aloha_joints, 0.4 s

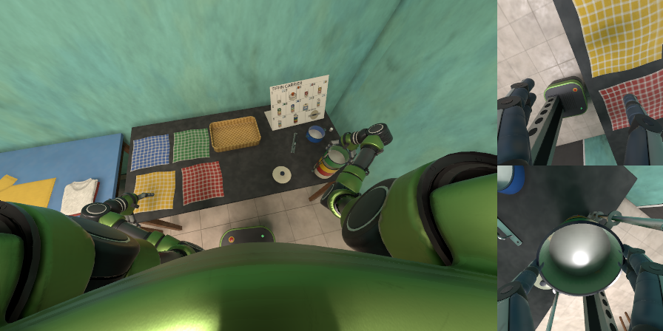R joints 45 21 78 38 -96 99, 486 -540 214, -5 0 -100, -75 -66 4, 111, tips 0 -64 146, 12 64 148, -12 65 147. L joints 61 -10 114 40 -95 105, 298 470 204, 0 0 -100, 94 -35 0, 126, tips 0 75 145, 12 -74 147, -12 -74 147. Torso joints 818. Base. Camera 94 -8 1002, 43 -5 -90, -11 -99 0
[1.072, -0.176, 1.984, 0.695, -1.659, 1.834, 1.00, 0.000, 0.075, 0.145, 0.012, -0.074, 0.147, -0.012, -0.074, 0.147, 0.789, 0.368, 1.362, 0.667, -1.683, 1.734, 0.88, 0.000, -0.064, 0.146, 0.012, 0.064, 0.148, -0.012, 0.065, 0.147, 0.818, 0.000, 0.000, 0.000]

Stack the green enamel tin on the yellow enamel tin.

[1.072, -0.176, 1.984, 0.695, -1.659, 1.834, 1.00, 0.000, 0.075, 0.145, 0.012, -0.074, 0.147, -0.012, -0.074, 0.147, 0.789, 0.365, 1.322, 0.664, -1.647, 1.706, 0.76, 0.000, -0.042, 0.149, 0.012, 0.046, 0.150, -0.012, 0.041, 0.150, 0.818, 0.000, 0.000, 0.000]
